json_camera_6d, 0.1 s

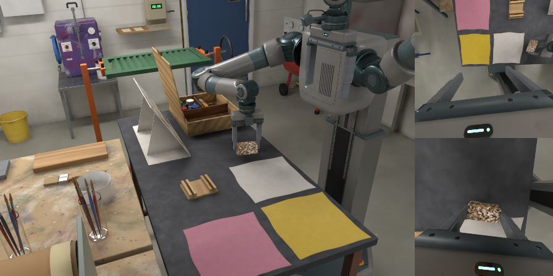R 169 37 1478, 4 88 47, 99 -9 10, 89. L 345 -150 997, 4 88 47, -45 -41 80, 128. Base. Camera 791, -4 -88 -47
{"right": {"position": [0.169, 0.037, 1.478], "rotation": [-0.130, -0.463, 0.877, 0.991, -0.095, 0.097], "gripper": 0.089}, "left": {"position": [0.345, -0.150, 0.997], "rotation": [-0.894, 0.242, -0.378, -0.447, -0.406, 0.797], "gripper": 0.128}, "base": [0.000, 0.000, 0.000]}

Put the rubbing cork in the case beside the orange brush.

{"right": {"position": [0.156, 0.016, 1.471], "rotation": [-0.129, -0.464, 0.876, 0.991, -0.095, 0.095], "gripper": 0.079}, "left": {"position": [0.345, -0.150, 0.997], "rotation": [-0.894, 0.242, -0.378, -0.447, -0.406, 0.797], "gripper": 0.128}, "base": [0.000, 0.000, 0.000]}
